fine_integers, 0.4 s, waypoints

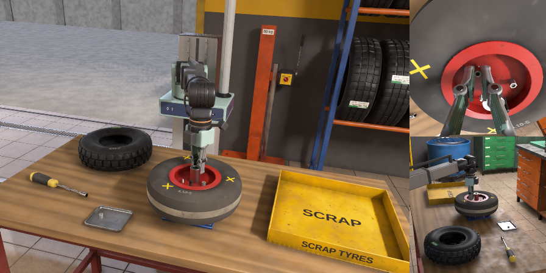R 796 241 128, 1 0 -100, 56 83 1, 9. Base. Camera 1614 427 586, -90 -19 -39, -23 97 5
79628,24075,12785,9104,29984,102,900,0,0,0

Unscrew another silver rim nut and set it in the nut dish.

79520,24160,12801,6335,30752,8,2400,-1,-2,0
